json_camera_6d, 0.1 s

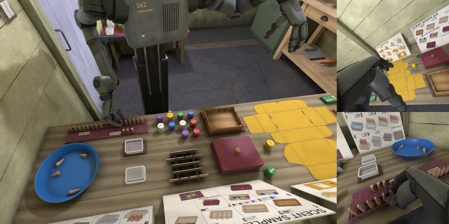R -254 52 853, 64 61 47, -47 79 -39, 9, tips 17 28 124, 25 64 125, 6 43 74, -13 40 66. L 444 -281 636, 1 63 78, -50 -67 55, 96, tips 17 13 122, 29 -106 123, 6 -107 125, -18 -107 121. Base. Camera 1551, -1 -62 -78
{"right": {"position": [-0.254, 0.052, 0.853], "rotation": [0.611, -0.026, -0.791, -0.470, 0.792, -0.389], "gripper": 0.009, "thumb": [0.017, 0.028, 0.124], "index": [0.025, 0.064, 0.125], "middle": [0.006, 0.043, 0.074], "ring": [-0.013, 0.040, 0.066]}, "left": {"position": [0.444, -0.281, 0.636], "rotation": [-0.864, 0.398, -0.310, -0.504, -0.669, 0.547], "gripper": 0.096, "thumb": [0.017, 0.013, 0.122], "index": [0.029, -0.106, 0.123], "middle": [0.006, -0.107, 0.125], "ring": [-0.018, -0.107, 0.121]}, "base": [0.000, 0.000, 0.000]}

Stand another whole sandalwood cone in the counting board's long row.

{"right": {"position": [-0.254, 0.040, 0.838], "rotation": [0.611, -0.026, -0.791, -0.470, 0.792, -0.389], "gripper": 0.009, "thumb": [0.017, 0.029, 0.124], "index": [0.025, 0.064, 0.125], "middle": [0.006, 0.043, 0.074], "ring": [-0.013, 0.040, 0.066]}, "left": {"position": [0.444, -0.281, 0.636], "rotation": [-0.864, 0.398, -0.310, -0.504, -0.669, 0.547], "gripper": 0.096, "thumb": [0.017, 0.013, 0.122], "index": [0.029, -0.106, 0.123], "middle": [0.006, -0.107, 0.125], "ring": [-0.018, -0.107, 0.121]}, "base": [0.000, 0.000, 0.000]}
